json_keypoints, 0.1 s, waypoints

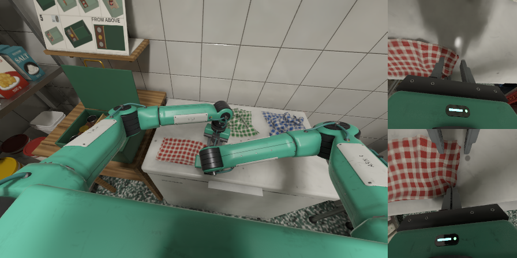R 416 -11 24, 32 1 -95, 1 -100 0, 2. L 510 -30 33, -26 5 -97, -19 -98 0, 40. Base. Head 9 52. Camera 131 11 653, 61 9 -79, 15 -99 0
{"right": {"points": [377.8, -11.9, 137.4, 416.1, -0.3, 23.8, 416.4, -22.1, 23.8]}, "left": {"points": [540.5, -35.9, 149.2, 504.0, -58.8, 33.3, 515.5, -0.3, 33.4]}, "base": [0.0, 0.0, 0.000], "head": [0.150, 0.901]}

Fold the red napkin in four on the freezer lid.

{"right": {"points": [377.0, -11.3, 137.4, 415.2, 1.0, 23.7, 415.5, -22.4, 23.7]}, "left": {"points": [540.1, -36.2, 156.1, 503.6, -59.1, 40.3, 515.0, -0.6, 40.4]}, "base": [0.0, 0.1, 0.001], "head": [0.143, 0.899]}
